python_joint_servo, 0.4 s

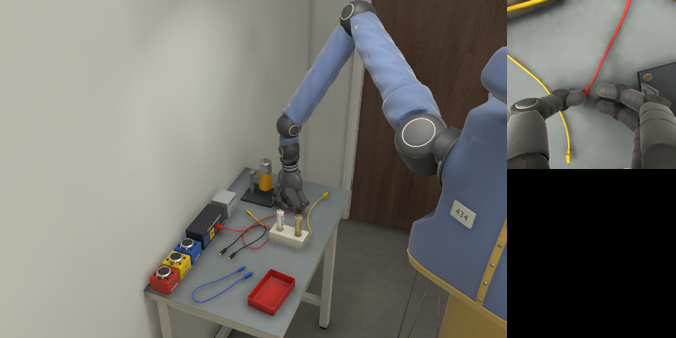R joints 51 125 -111 117 -35 3 158, 45 -780 9, -1 8 -100, 15 -99 -8, 17, tips 0 -21 158, 15 18 160, -15 20 160. Torso joints 746. Base. Camera 1133 431 1243, -50 -67 -54, -79 61 -2
arm.servo_j([0.891, 2.185, -1.932, 2.039, -0.603, 0.052, 2.757])
arm.gripper.move(0.017)
arm.move_thumb(0.000, -0.021, 0.158)
arm.move_index(0.015, 0.018, 0.160)
arm.move_middle(-0.015, 0.020, 0.160)
torso.move(0.746)
base.move(0.000, 0.000, 0.000)

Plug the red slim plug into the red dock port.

arm.servo_j([0.886, 2.171, -1.925, 2.010, -0.624, 0.123, 2.758])
arm.gripper.move(0.008)
arm.move_thumb(0.000, -0.016, 0.158)
arm.move_index(0.015, 0.014, 0.160)
arm.move_middle(-0.015, 0.015, 0.160)
